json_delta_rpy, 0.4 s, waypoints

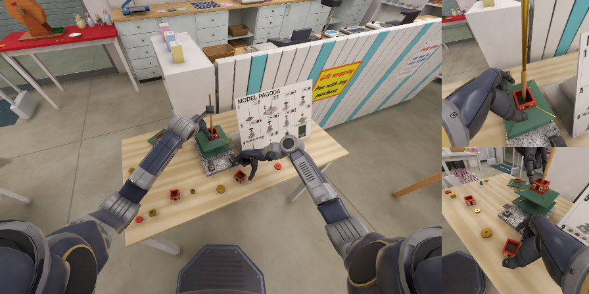R 459 -84 62, -37 34 -87, 68 73 0, 54, tips 15 -1 125, 15 94 126, 6 43 74, -10 41 66, -21 39 59. L 615 67 152, 23 -46 -86, -91 -42 -1, 55, tips 15 1 124, 15 -94 125, 6 -44 74, -10 -41 66, -21 -39 59. Base. Camera 109 0 679, 61 1 -79, 1 -100 0

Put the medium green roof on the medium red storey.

{"right": {"position": {"x": -0.1, "y": 0.2, "z": 0.1}, "grip": 0.57, "thumb": {"thumb_x": 0.1, "thumb_y": -0.7, "thumb_z": 0.0}, "index": {"index_x": 0.0, "index_y": 0.2, "index_z": 0.0}, "middle": {"middle_x": 0.0, "middle_y": 0.2, "middle_z": -0.4}, "ring": {"ring_x": 0.0, "ring_y": 0.1, "ring_z": -0.1}, "little": {"little_x": 0.3, "little_y": 0.0, "little_z": 0.0}}, "left": {"position": {"x": 28.0, "y": 135.3, "z": -26.0}, "rotation": {"roll": -0.1, "pitch": 0.1, "yaw": 9.3}, "thumb": {"thumb_x": 0.1, "thumb_y": -0.1, "thumb_z": 0.0}, "index": {"index_x": 0.0, "index_y": -0.2, "index_z": 0.0}, "middle": {"middle_x": 0.0, "middle_y": 0.0, "middle_z": 0.1}, "ring": {"ring_x": 0.0, "ring_y": -0.1, "ring_z": 0.4}, "little": {"little_x": 0.4, "little_y": -0.1, "little_z": 0.5}}, "base": {"forward": 0.3, "left": -0.2, "turn_left": 0.0}}
